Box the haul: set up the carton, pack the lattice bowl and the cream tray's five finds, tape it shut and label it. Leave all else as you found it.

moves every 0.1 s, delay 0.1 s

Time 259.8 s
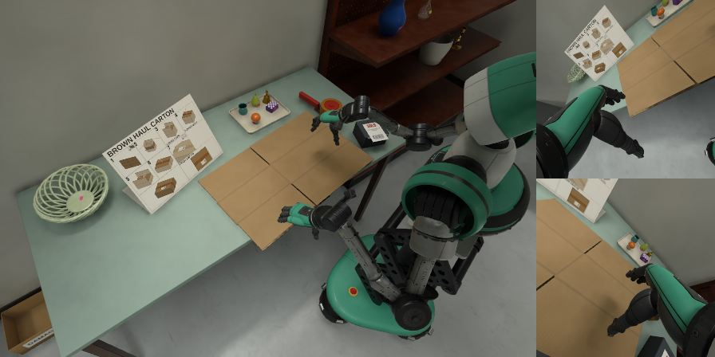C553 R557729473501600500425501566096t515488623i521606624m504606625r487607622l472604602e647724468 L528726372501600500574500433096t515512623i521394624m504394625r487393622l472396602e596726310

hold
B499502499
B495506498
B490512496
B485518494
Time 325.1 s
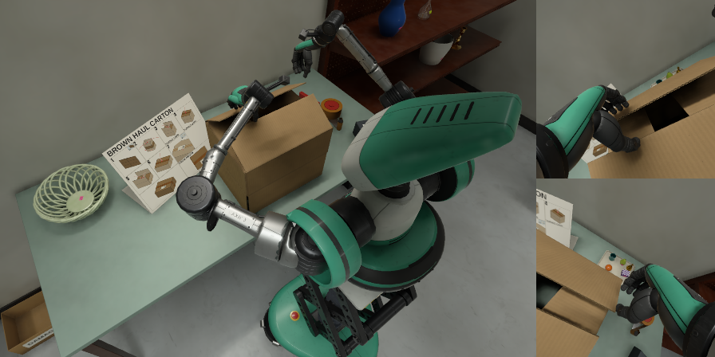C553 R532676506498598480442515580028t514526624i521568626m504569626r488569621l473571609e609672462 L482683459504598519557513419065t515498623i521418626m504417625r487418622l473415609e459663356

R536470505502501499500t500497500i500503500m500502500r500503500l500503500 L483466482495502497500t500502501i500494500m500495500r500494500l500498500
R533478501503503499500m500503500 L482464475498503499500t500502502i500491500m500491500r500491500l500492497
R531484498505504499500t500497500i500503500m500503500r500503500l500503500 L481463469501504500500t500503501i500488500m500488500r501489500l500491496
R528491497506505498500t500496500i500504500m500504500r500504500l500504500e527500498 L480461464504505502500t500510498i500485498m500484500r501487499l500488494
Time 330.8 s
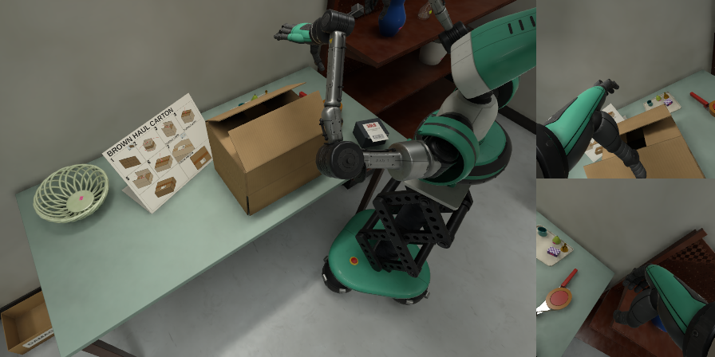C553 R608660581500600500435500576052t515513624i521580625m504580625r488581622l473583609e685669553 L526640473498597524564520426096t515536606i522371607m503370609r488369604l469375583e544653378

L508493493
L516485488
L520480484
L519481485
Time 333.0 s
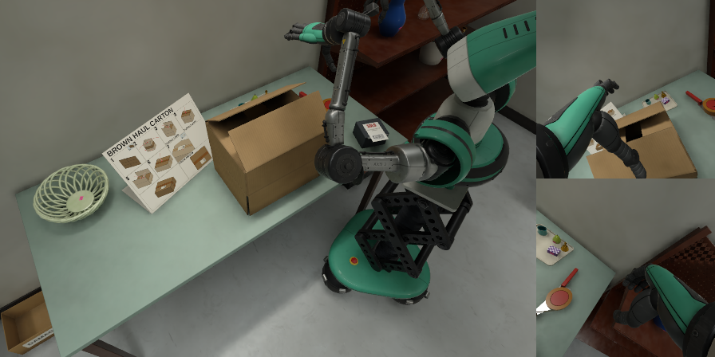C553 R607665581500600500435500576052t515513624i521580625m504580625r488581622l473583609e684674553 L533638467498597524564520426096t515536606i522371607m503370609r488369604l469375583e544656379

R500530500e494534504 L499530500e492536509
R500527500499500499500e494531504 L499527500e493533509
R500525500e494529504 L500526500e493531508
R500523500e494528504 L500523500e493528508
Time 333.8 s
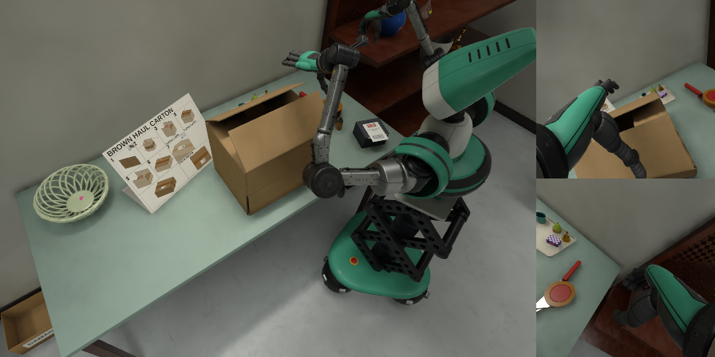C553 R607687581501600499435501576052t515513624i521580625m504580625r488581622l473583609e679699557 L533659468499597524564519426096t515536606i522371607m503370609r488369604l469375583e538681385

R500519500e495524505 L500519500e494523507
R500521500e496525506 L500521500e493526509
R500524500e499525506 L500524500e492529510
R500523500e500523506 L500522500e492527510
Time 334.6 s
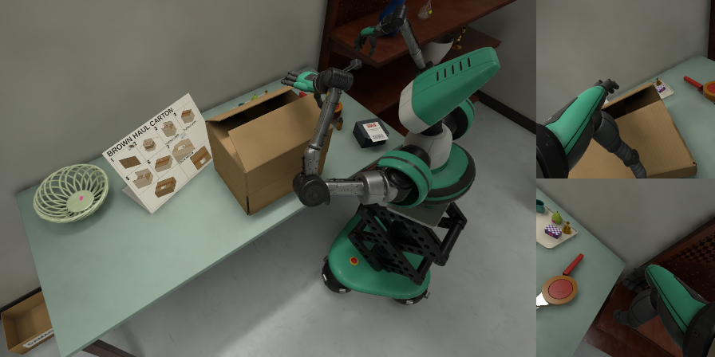C553 R607704581501600499435501576052t515513624i521580625m504580625r488581622l473583609e678718561 L533677468498597524564519426096t515536606i522371607m503370609r488369604l469375583e533702391

R501520499e502520506 L501520500e492525512
R501517499e501519506 L502518499e492524513
R502514499501500501500e499517506 L502514498e492521514
R502509499e498514505 L502509498500500500500e494515513
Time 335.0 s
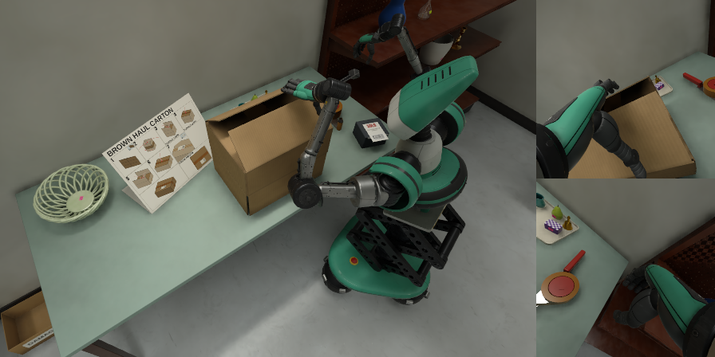C553 R607713581501600500435501576052t515513624i521580625m504580625r488581622l473583609e679727564 L533685467498597524564519426096t515536606i522371607m503370609r488369604l469375583e529714397

R502503499e498507503 L502503498
R501498499e500499501
hold
L500501499500500500500
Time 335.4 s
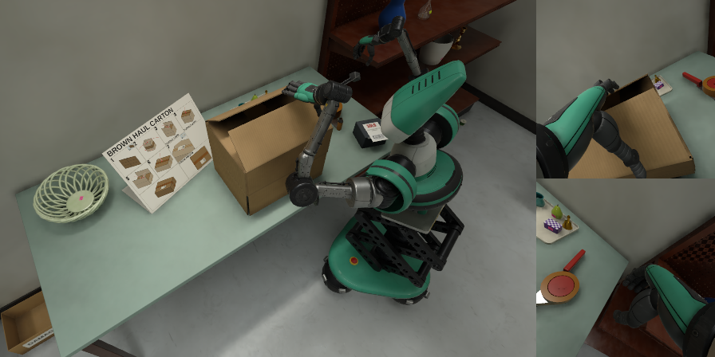C553 R608713581500600500435500576052t515513624i521580625m504580625r488581622l473583609e679729565 L534686467498597524564520426096t515536606i522371607m503370609r488369604l469375583e528716400

hold
hold
R490507497500485500500e508499499 L500501501
R480513494500470500500e514497498
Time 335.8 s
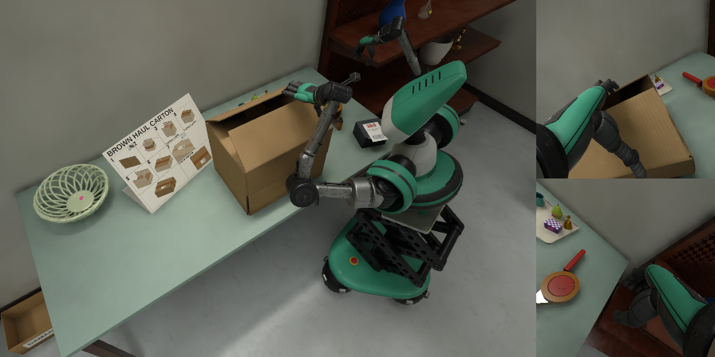C553 R607714580500600500430500572052t515513624i521580625m504580625r488581622l473583609e679729565 L534686467498597524564520426096t515536606i522371607m503370609r488369604l469375583e528716400

R475518493500461500500e510501498
R474518494500461500500
R474518493500460501500
R473519493500460501500
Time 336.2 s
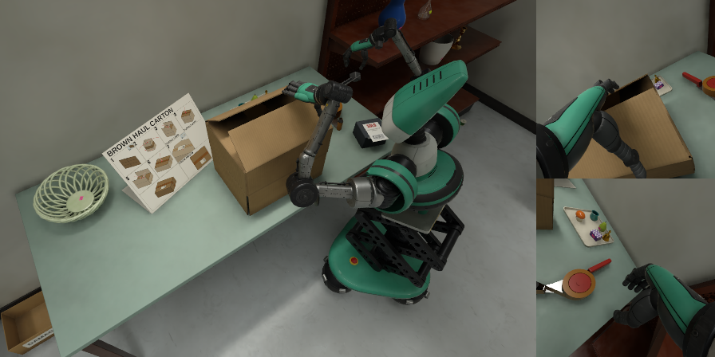C553 R598720578501600500406501533052t515513624i521580625m504580625r488581622l473583609e681729564 L534686467498597524564520426096t515536606i522371607m503370609r488369604l469375583e528716400

R474519493500461501500
R473521493500461500500
R473525493500461500500
R472530493500461500500
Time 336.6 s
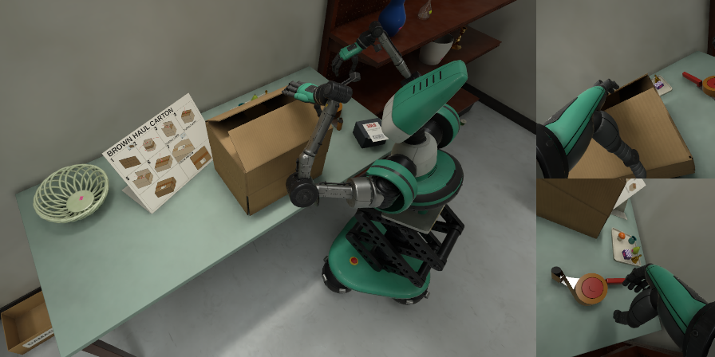C553 R586729575500600500404500472052t515513624i521580625m504580625r488581622l473583609e668735565 L534686467498597524564520426096t515536606i522371607m503370609r488369604l469375583e528716400

R471534493500461500500
R470538492501461500500
R470540491501461500500
R470541491501461500500e459497490
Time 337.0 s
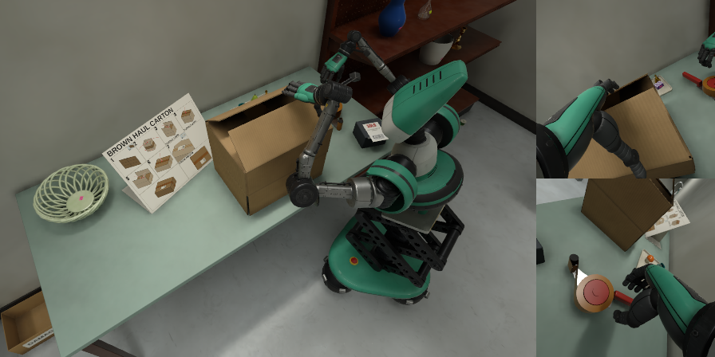C553 R576742572500600500427500431052t515513624i521580625m504580625r488581622l473583609e656737563 L534686467498597524564520426096t515536606i522371607m503370609r488369604l469375583e528716400

R470540492501461500500e457489487
R472537493501464501500e455488484
R481524495500476501500e468492486
hold
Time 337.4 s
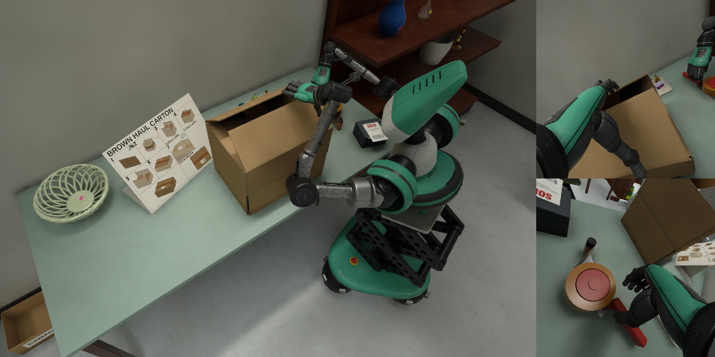C553 R564757569500600499470499405052t515513624i521580625m504580625r488581622l473583609e639735558 L534686467498597524564520426096t515536606i522371607m503370609r488369604l469375583e528716400

R500500501
hold
hold
hold
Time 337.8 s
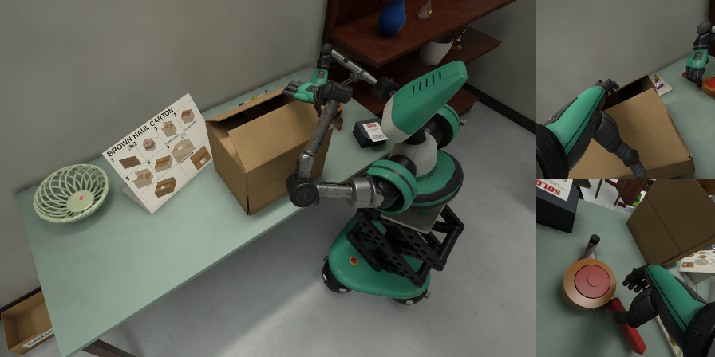C553 R564758569500600499474499403052t515513624i521580625m504580625r488581622l473583609e635734556 L534686467498597524564520426096t515536606i522371607m503370609r488369604l469375583e528716400

hold
R500501500
hold
hold
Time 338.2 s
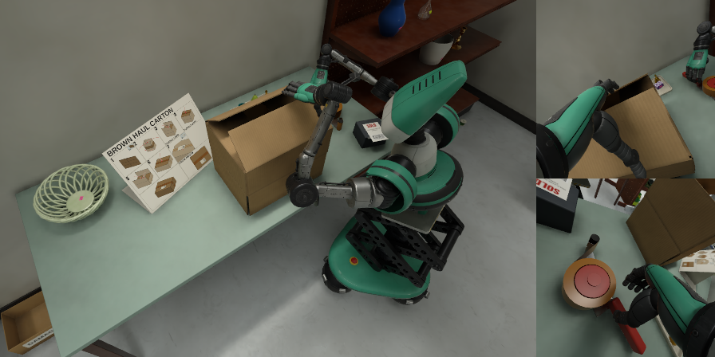C553 R564758569500600500474500404052t515513624i521580625m504580625r488581622l473583609e635734556 L534686467498597524564520426096t515536606i522371607m503370609r488369604l469375583e528716400

hold
R499514501t500501500i500499500m500499500r500499500l500499500
R498528501t500502500i500498500m500498500r500498500
R498538501500501500500t501506500m500499500l499498500
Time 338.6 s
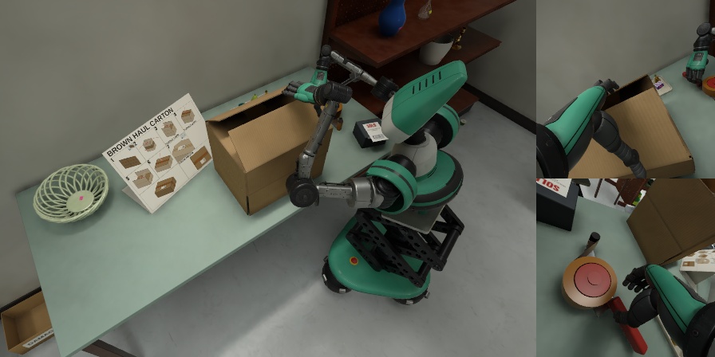C553 R563764569500600500474500404050t515514624i521580625m504579625r488580622l473582609e635736556 L534686467498597524564520426096t515536606i522371607m503370609r488369604l469375583e528716400

R499534501t500501500m500499500
R500522501l500499500
R500508500t500498500
hold
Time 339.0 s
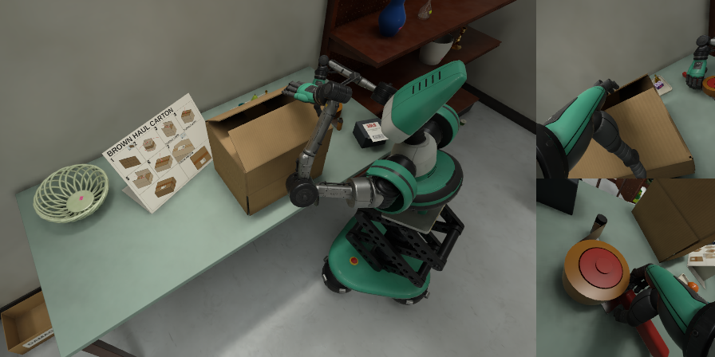C553 R563773569500600500473500404048t515516624i521579625m504578625r488579622l472581609e637741556 L534686467498597524564520426096t515536606i522371607m503370609r488369604l469375583e528716400

Rt500502500i500497500m500497500r500497500l500498500
Rt500505500i500495500m500495500r500495500l500496500
Rm500495500
Rt500504500i500495500m500495500r500495500l500496500
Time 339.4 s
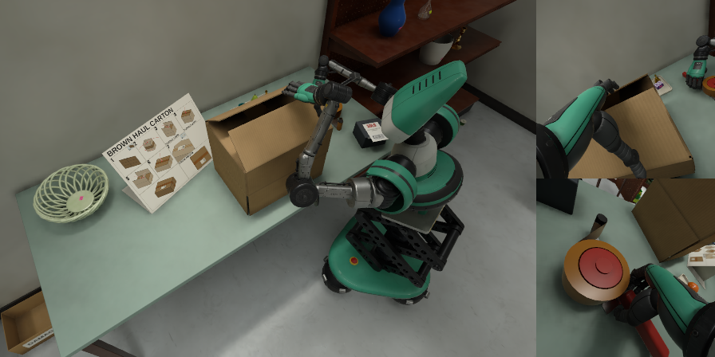C553 R563773569500600500473500404042t515518624i521575625m504575625r488575622l473578609e637741556 L534686467498597524564520426096t515536606i522371607m503370609r488369604l469375583e528716400

Rt500504500i500496500m500495500r500495500l500496500
Ri500496500m500495500r500495500l500496500
Rt500504500i500496500m500495500r500495500l500496500
Rt500504500i500496500m500495500r500495500l500496500
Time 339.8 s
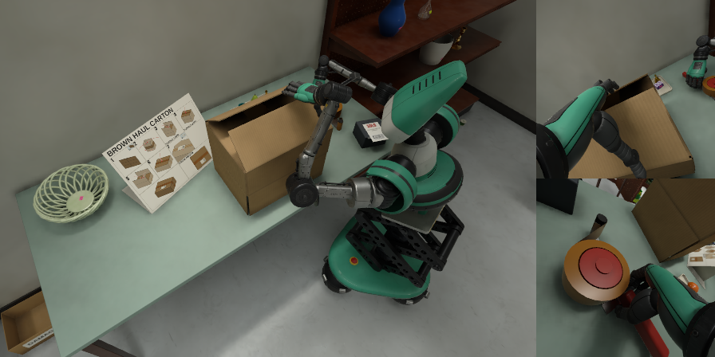C553 R563773569500600500473500404031t515523624i521569625m504568625r488569622l473572609e637741556 L534686467498597524564520426096t515536606i522371607m503370609r488369604l469375583e528716400

Rt500504500i500496500m500495500r500495500l500496500
Rt500504500i500496500m500495500r500495500l500495500
Rt500504500i500496500m500495500r500495500l500495500
Rt500499500i501500500m500495500r500495500l500495500
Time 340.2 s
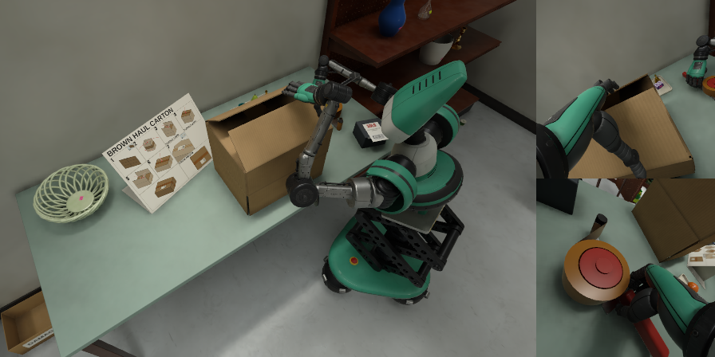C553 R563773569500600500473500404023t515526625i521566625m504562625r488563622l473567609e637741556 L534686467498597524564520426096t515536606i522371607m503370609r488369604l469375583e528716400

Rm500495500r500495500l500495500
R500500500t500508498i500496499m500499499l500494500
Rt501520495i499490498m500496498
Rt501520494i499490497m500496497
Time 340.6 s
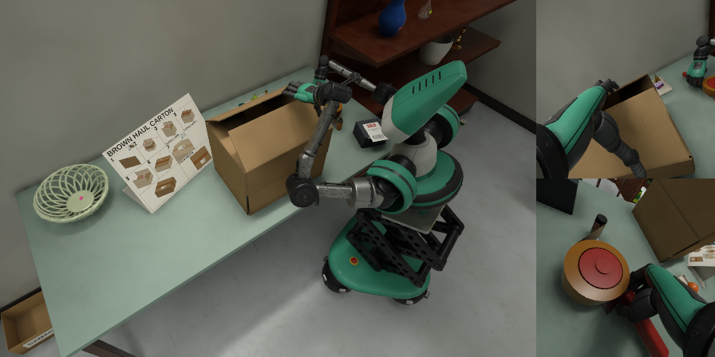C553 R563773569500600500473500404020t515527624i521564625m504560626r488558622l473561609e637741556 L534686467498597524564520426096t515536606i522371607m503370609r488369604l469375583e528716400

Rt501520494i499489497m500493497
Rt502522492i499488496m500491496
Rt502524492i499487496m501490496
Rt502525491i499486496m501489496r500498500l500499500
Rt502525490i499486495m501488495l500498500
Rt502527490i499485495m501487495r500498500
R502491498504501503500t502528489i499484494m501486494l500498500
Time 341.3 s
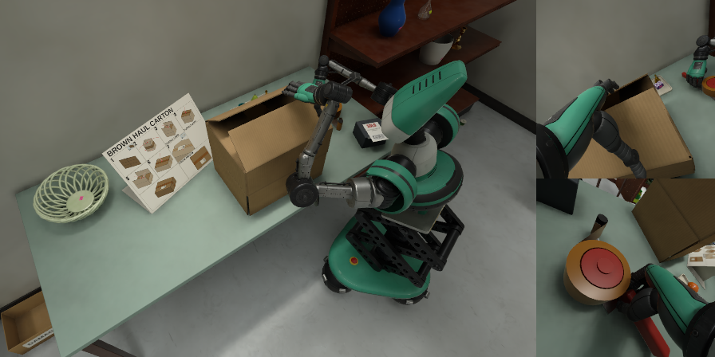C553 R563773569500600500473499404015t516531624i521561625m503560626r488555622l473558609e637741556 L534686467498597524564520426096t515536606i522371607m503370609r488369604l469375583e528716400

R506477494511501510500t502529488r500499500
R511465490517500516500t502531487i499483494m501485494r500499500
R514460487519500518500t503535484i499483493m502484493e546501515
R516461485519500518500t503536484
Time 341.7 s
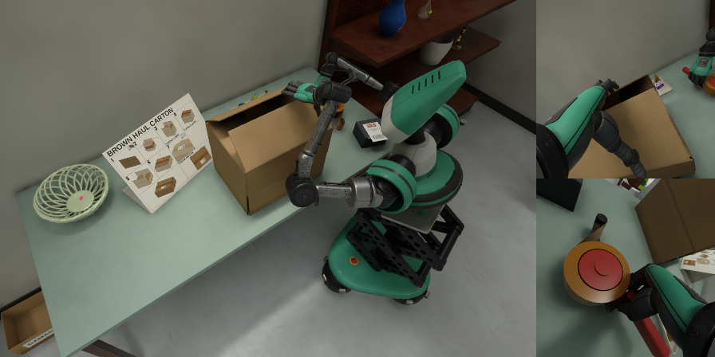C553 R565762567482597519471513405013t516532624i522559625m503560626r488554622l473556609e650743561 L534686467498597524564519426096t515536606i522371607m503370609r488369604l469375583e528716400

R517463482519500519500t503536483i498483493m502483492r500498500l500498500
R519467479519500519500t502536483m501482492
R522470477519500518500
R524473475519500517500
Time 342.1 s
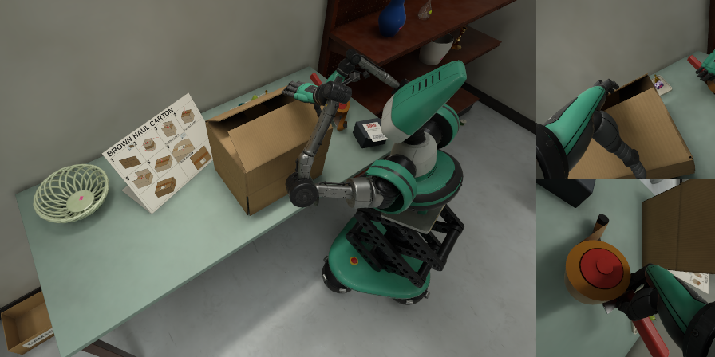C553 R571750561461583540466527410013t517532624i521559625m504561626r488553622l473555609e664743563 L534686467498597524564519426096t515536606i522371607m503370609r488369604l469375583e528716400

R525476474519500518500
R524474479518499517500
R523468489517499514500t500535483i499481492
R522459501515498511500
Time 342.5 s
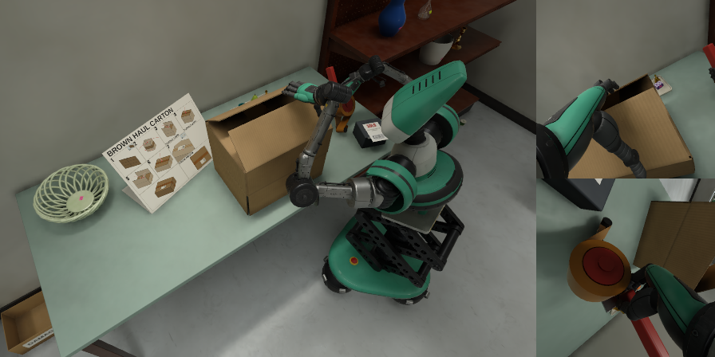C553 R581737553442556560457542420013t519533624i521561626m504561627r488553622l473554609e685739563 L534686467498597524564519426096t515536606i522371607m503370609r488369604l469375583e528716400

R520452511513498508500t498533484m501481491
R518449517511498506500e513484499
R515448521509498504500e502485501
R512448524508497502500
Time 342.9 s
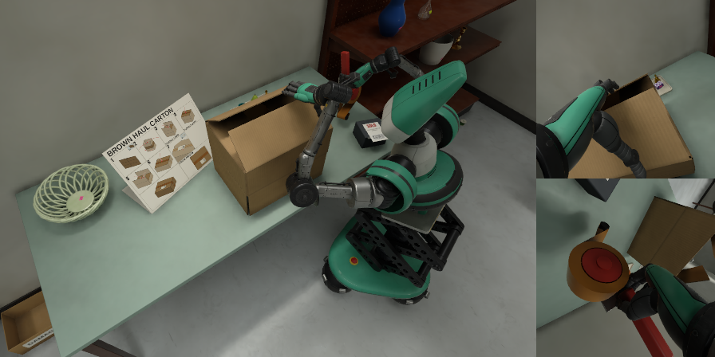C553 R588717560436539566455550426013t519534624i522561626m505561627r488553622l473554609e691733562 L534686467498597524564519426096t515536606i522371607m503370609r488369604l469375583e528716400

R508448525507497501500t496533485
R507449526506498499500
R506448526506498499500
R506447526506498499500
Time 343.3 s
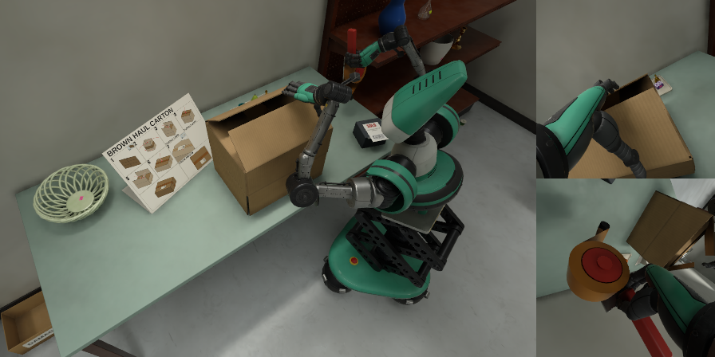C553 R590697570433533566458556429013t519533624i522561626m506561627r488553622l473554609e681728564 L534686467498597524564519426096t515536606i522371607m503370609r488369604l469375583e528716400

R506448526506498499500
R506448526506498499500
R506448526506497499500
R506448527506498499500
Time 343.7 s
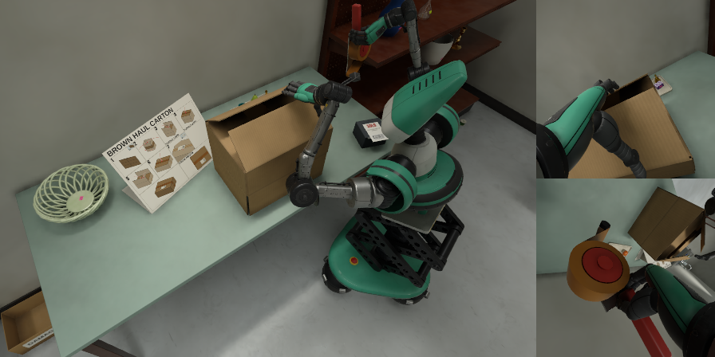C553 R592676581430529565461562431013t519533624i522561626m506561627r488553622l473554609e670717564 L534686467498597524564520426096t515536606i522371607m503370609r488369604l469375583e528716400

R506447526506498499500t495533485m499480490
R506447526506498499500
R506447526507498499500
R505458520506499499500t495530485i499480491m506479488r500495498
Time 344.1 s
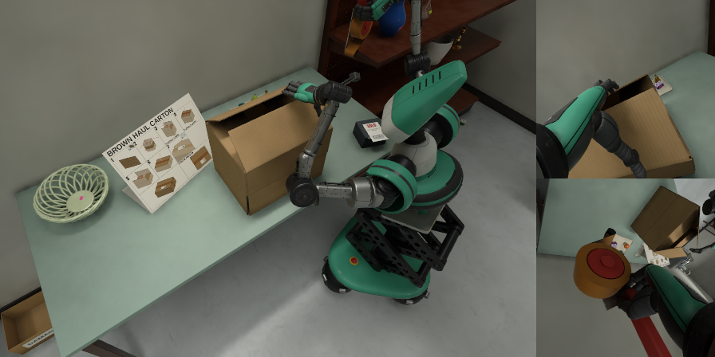C553 R594658591428526564464566434010t518536624i521560625m499560626r488552622l473554609e663704561 L534686467498597524564520426096t515536606i522371607m503370609r488369604l469375583e528716400

R503477510
hold
Ri497484493r500500499
R500499500
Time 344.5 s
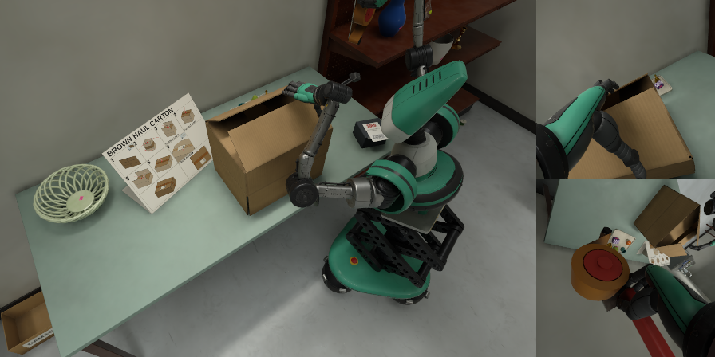C553 R595650595428524565465569436009t517534624i523558625m500559626r487551621l473554609e660694556 L534686467498597524564519426096t515536606i522371607m503370609r488369604l469375583e528716400

R501497499t494532485i497484493m505479489r501499499
R502492497i498482492r501497499e500494498 L502494498e502495497
R504484496501500500500e499487496 L503485497501500501500e504487497
R505474495t493531485m502482491e498478493 L504475496e506479497
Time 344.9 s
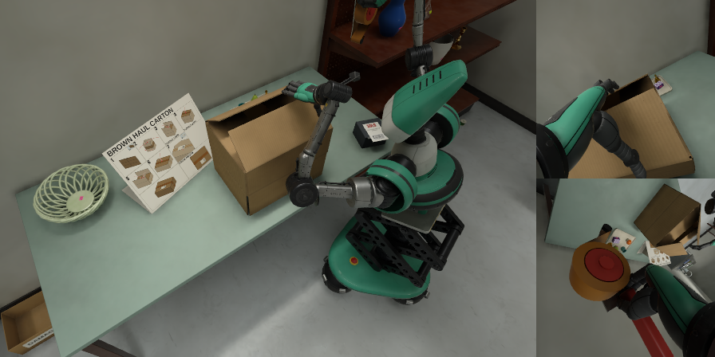C553 R595648595428523565465569437011t517534624i521558625m504562627r488552621l473554609e659693556 L534685467498597524564519426096t515536606i522371607m503370609r488369604l469375583e528716400

R504470496e497472491 L503471496e507475499
R502466498e497466488 L501468498e508471500
R500470499500500500500e499468490 L500471500e508473498
R499475500i499483493m501479490r501495498e501472492 L500475500e507476497
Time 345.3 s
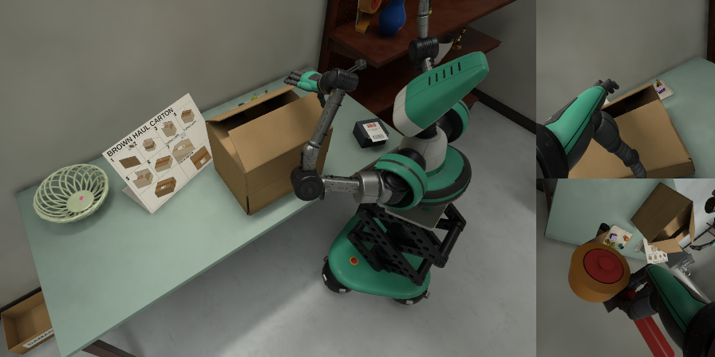C553 R597636594428522565465569437012t515534624i521558625m504563627r487553622l473554609e659682552 L535672466497597525564521426096t515536606i522371607m503370609r488369604l469375583e531706399

R499477501e501474493 L499478500e507478497
R499478501e501475493 L499479500e506479497
R499478500e500475493 L499479500e506479497
R499481500500500499500e500476493 L499481500e506481498
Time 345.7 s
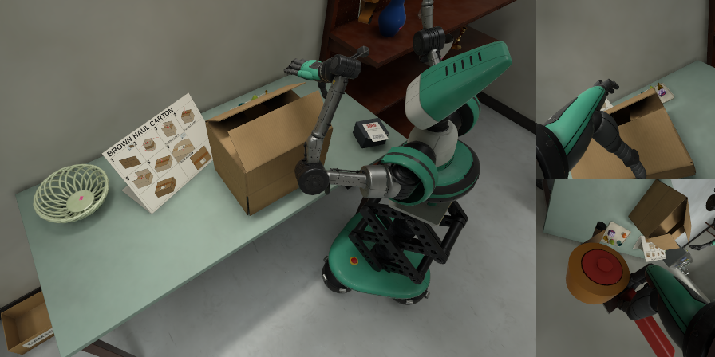C553 R596627594427522565464569437012t515534624i522557625m505563627r488553622l473554609e659671549 L534663466498597525564520426096t515536606i522371607m503370609r488369604l469375583e534696398

R498484501e499480495 L498484501e505484499
R497491501500500499500e499487498 L498491502e504489499
R497498501e498496500 L499497502500500499500e503496500
R499501501 L499501500
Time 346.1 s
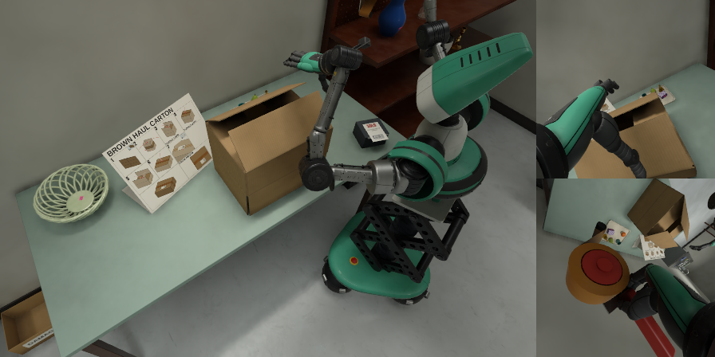C553 R595622595428523565465569437012t515534624i522557625m505563627r488553622l473554609e659663547 L534658467498597525564520426096t515536606i522371607m503370609r488369604l469375583e536690397

hold
Ri498485493r501494497 L500499499
hold
hold
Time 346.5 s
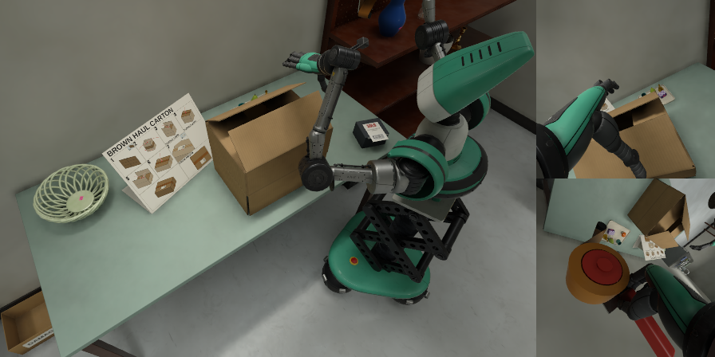C553 R595623595428523565465569437012t515534624i522557625m506563627r488553622l473554609e658664548 L533659467498597524564520426096t515536606i522371607m503370609r488369604l469375583e536690398

R501498498500500499500m499478489 B500502499
B499506498
Rt496531486i498486494m502475486 B499512497
Rt496531485i499485493m506476486r500497499 B499518496
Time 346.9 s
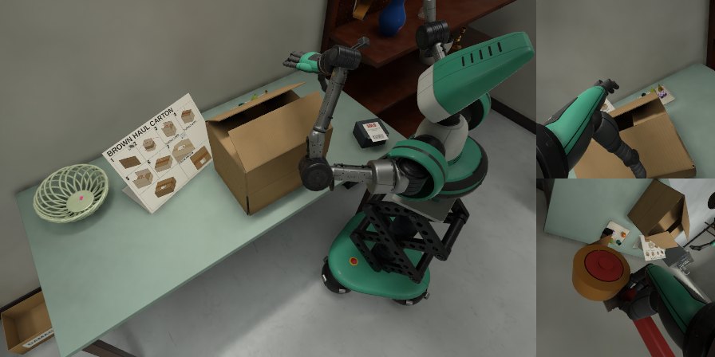C553 R595623594428524565465569436010t515534624i521557625m500561626r488552621l473554609e658663546 L533659466498597524564520425096t515536606i522371607m503370609r488369604l469375583e534690396

L499499496500500500500 B499524495
Rt494532485i498485494m502480490 B498529494
B498533493
Ri498486494m501478488r501495498 B498538491
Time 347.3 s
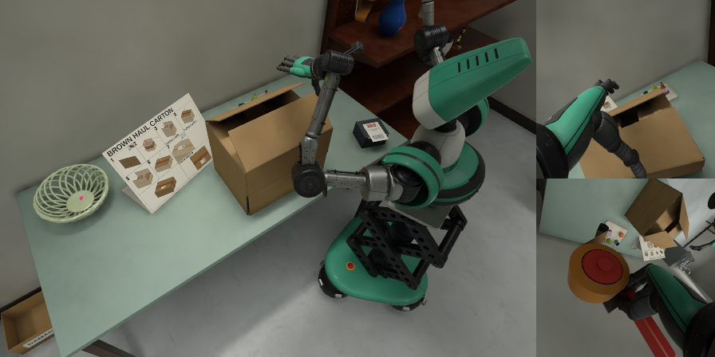C553 R591623587429524566464569437011t515534624i522557624m503562627r487552621l473554609e654663539 L528659460499597524563519425096t515536606i522371607m503370609r488369604l469375583e530690392

Rm502475486 B497543490
R500498498m500479490 B497548489
Rt497533485i498489495m498480490 B497551488
Rm502475486 B497555487
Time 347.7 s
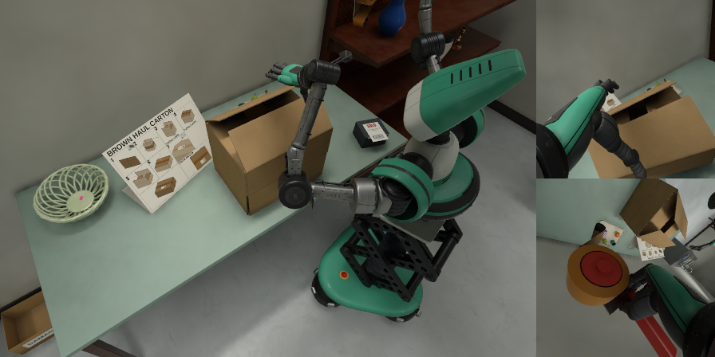C553 R585623575431524568463569438011t513533624i521556624m501562627r487553622l473554609e648663526 L518658450499597524560520423096t515536606i522371607m503370609r488369604l469375583e519690381

Ri499486494m504474485r501496498 B497558486
B497562486
B497564485
B496567485
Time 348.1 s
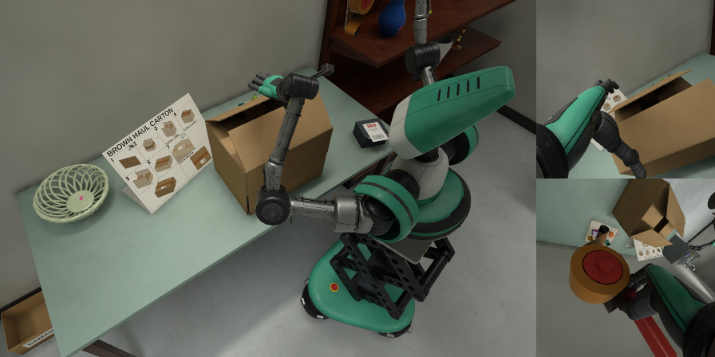C553 R576623556434524571460569440011t514533624i521557624m503562627r487553621l473554609e634663503 L503659434500597524557520420096t515536606i522371607m503370609r488369604l469375583e499690365

B496568484
B496569484
B496570483
B496571484
